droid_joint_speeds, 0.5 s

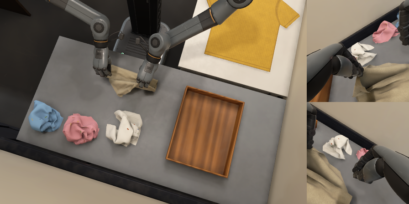R joints 43 35 -88 101 -9 -63 107, 511 38 133, 20 18 -96, 98 4 21, 0, tips 16 42 123, 24 53 125, 6 51 125, -13 51 121. L joints 33 71 -84 111 -21 -40 118, 508 193 131, 21 -17 -96, -98 -2 -21, 0, tips 15 -41 125, 24 -48 124, 6 -52 126, -13 -47 121. Torso joints 820. Base. Camera 787 349 1165, -19 -6 -98, -30 95 0

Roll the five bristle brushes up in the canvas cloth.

[0.00, 0.00, 0.00, 0.00, 0.00, 0.00, 0.00, 1.00, 0.000, 0.001, -0.002, 0.000, 0.000, 0.000, 0.000, 0.000, 0.000, 0.000, 0.000, 0.000, -0.25, -0.06, 0.29, 0.00, 0.05, 0.02, -0.22, 1.00, 0.000, 0.000, 0.000, 0.000, 0.000, 0.000, 0.000, 0.000, 0.000, 0.000, 0.000, 0.000, 0.001, 0.000, 0.000, 0.000]
